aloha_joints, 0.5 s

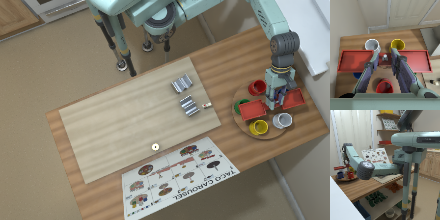R joints -84 100 69 107 76 66 -4, 763 157 180, 60 -26 -76, -39 -92 1, 31. Torso joints 619. Base. Camera 646 -304 1120, -13 11 -99, 62 78 0
[-1.463, 1.751, 1.206, 1.861, 1.329, 1.154, -0.076, 0.26, 0.619, 0.000, 0.000, 0.000]

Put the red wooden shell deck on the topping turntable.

[-1.464, 1.751, 1.205, 1.862, 1.329, 1.154, -0.076, 0.37, 0.619, 0.000, 0.000, 0.000]
